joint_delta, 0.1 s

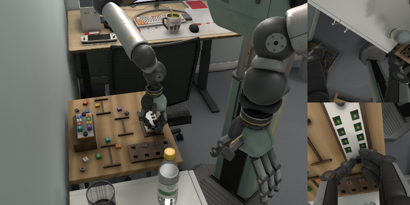R joints 66 35 -105 114 -71 -30 25, 355 -140 858, 1 -1 -100, -78 62 -1, 10, tips 0 -14 145, 23 9 145, 0 13 147, -23 10 145. L joints -50 133 38 114 -61 15 -120, 484 309 1095, 0 0 -100, 0 -100 0, 126, tips 0 76 145, 23 -74 147, 0 -74 147, -23 -74 147. Torso joints 871. Camera 935 525 1629, -53 -60 -60, -76 65 1

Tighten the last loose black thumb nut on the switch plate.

R479505525495486497770490t500504499i500501500m500496498r500502501
